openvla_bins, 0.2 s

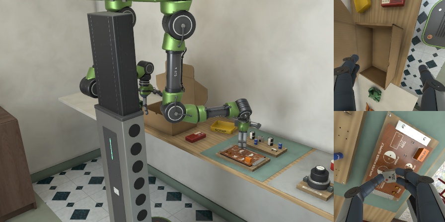R 395 174 1776, 5 94 34, -32 34 -88, 23, tips 0 -20 145, 12 21 147, -12 21 146. L -73 -44 2044, 41 67 62, -62 70 -35, 126, tips 0 75 145, 12 -74 147, -12 -74 147. Base. Camera 1721, -5 -93 -36

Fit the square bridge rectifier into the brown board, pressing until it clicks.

117 124 149 131 177 147 17 128 128 128 128 128 128 128 128 128 128 128 128 128 128 128 255 128 128 128 128 128 128 128 128 128 128 128 128
